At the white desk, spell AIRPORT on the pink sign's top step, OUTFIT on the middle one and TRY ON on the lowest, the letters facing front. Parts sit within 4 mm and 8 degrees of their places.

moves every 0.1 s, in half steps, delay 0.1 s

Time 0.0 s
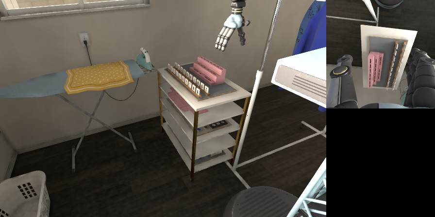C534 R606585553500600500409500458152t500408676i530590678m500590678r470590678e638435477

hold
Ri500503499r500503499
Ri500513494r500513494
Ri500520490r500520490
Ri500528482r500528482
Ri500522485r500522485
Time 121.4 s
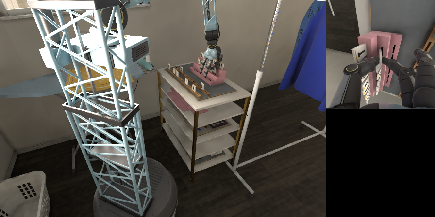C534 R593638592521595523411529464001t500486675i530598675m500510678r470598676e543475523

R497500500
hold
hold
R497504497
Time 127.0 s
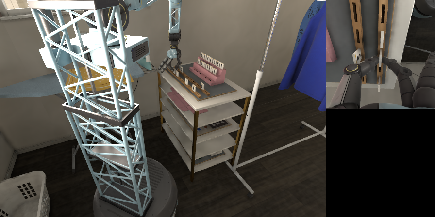C534 R519656634500600500407500462003t500485676i530625657m500511679r470625657e515496562

Ri500498502
hold
R501496499r500500499
R501486499
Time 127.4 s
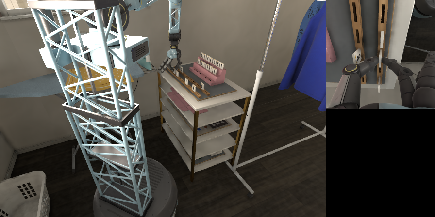C534 R519656634500600500407500462004t500484676i530622659m500511678r470621660e515496562

R500472500
R499456499
R508446500
R525440504503500497500r500505496
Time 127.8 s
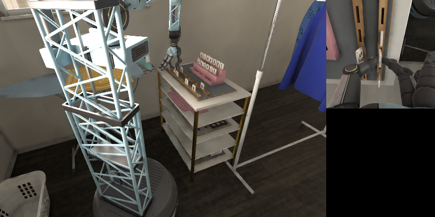C534 R519651633500600500407500463004t500484676i530622659m500511678r470617664e515492561

R551444507507500493500
R575454509512498489500
R594470510515498483500
R604486514519498482500
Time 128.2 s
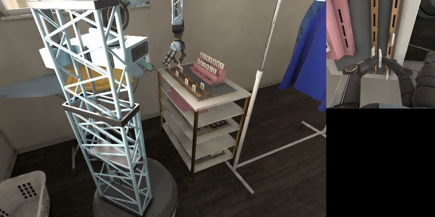C534 R531639635506600506408508462004t500484675i530622659m500511678r470621660e517483556

R601502517520498481500
R600520519520498481500
R590534520516498482500
R574546521512498486500
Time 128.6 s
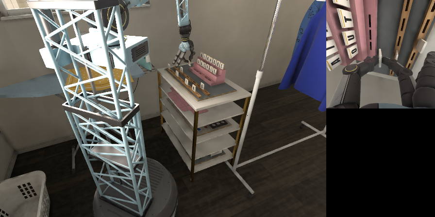C534 R551640639518597519410524463004t500484675i530622659m500511678r470622660e518483555

R553544519509500492500
R532538514
R517522506
R506510503
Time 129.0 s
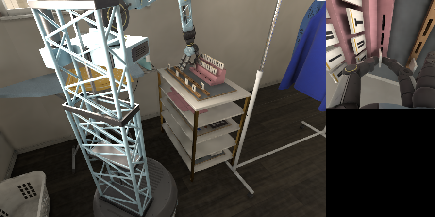C534 R561648643522595524411529464004t500484675i530622659m500511678r470622660e520493557

hold
hold
hold
R494504500
R490508498500498497500
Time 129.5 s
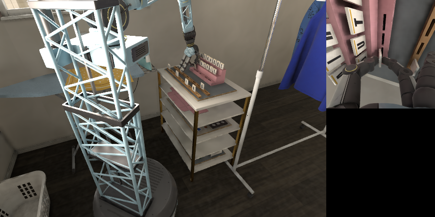C534 R562649643522595524412530464004t500484675i530622659m500511678r470622660e520494558

R487510495
R492508494
R499506490498500504500
R506506492494500508500
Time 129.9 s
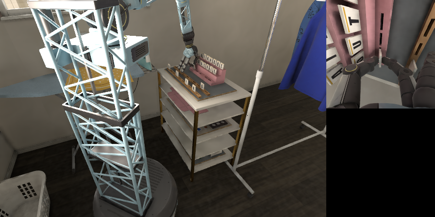C534 R560650642523594524412531463004t500484675i530622659m500511678r470622660e518494559

R511506503484504507500
R508506517476506506500m500499499
R499506517480506502500t500501500m500499500
R497502506t500499500m500501500
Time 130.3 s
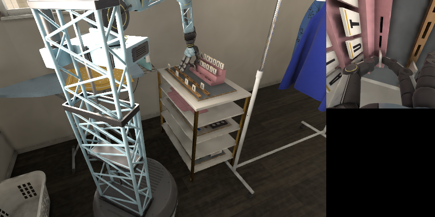C534 R561651642520596517411525463004t500484675i530622659m500511678r470622660e523500557

hold
R497498497500500500500t500498500m500501500
Rm500502500
Rt500498500
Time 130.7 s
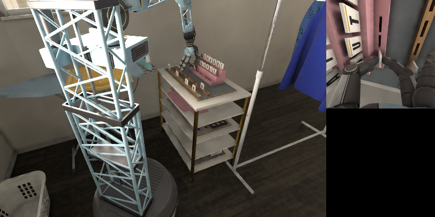C534 R561652643519598510410522463006t500483676i530622659m500512678r470622660e522502559

Rt500499500
hold
R500496500i500501499m500502500r500501499
R497488500r500502498
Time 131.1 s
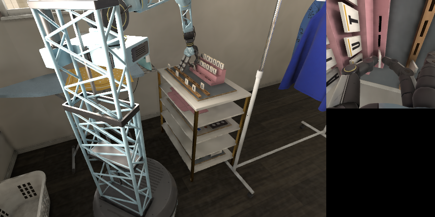C534 R561652643519598510410522463009t500482676i530622659m500514678r470622660e522502559

R494476497t500501500i500502498
R490464495r500503497
R476460501499500501500t500498500m500503500
R453462511498500504500i500503497r500504496
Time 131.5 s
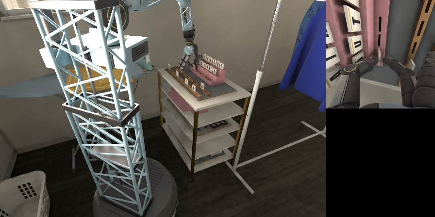C534 R560648642519598510410522463010t500482676i530621660m500515678r470621661e521498558

R426474523496500507500i500504496r500505496
R406482534494500511500
R394492539492500515500
R393498541491502517500i500505496r500501499
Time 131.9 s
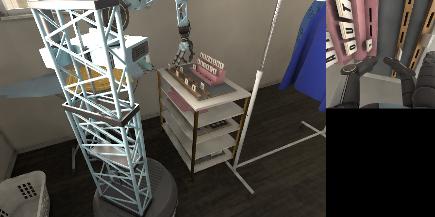C534 R546642646515598508409517462015t500480676i530621660m500518678r470623658e517493560

R393506541491502517500
R393510543491500517500i500503497
R397518539494500514500
R407524535495500510500
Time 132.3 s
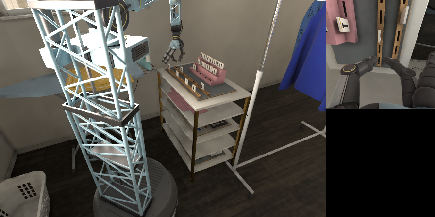C534 R524643654504600502407505462015t500480676i530625657m500518678r470625657e511498565

R427528528
R457528519
R481522507
hold
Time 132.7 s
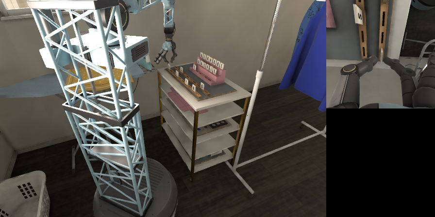C534 R510647659500600500407500462015t500480676i530625657m500518678r470625657e505505571

hold
hold
hold
hold
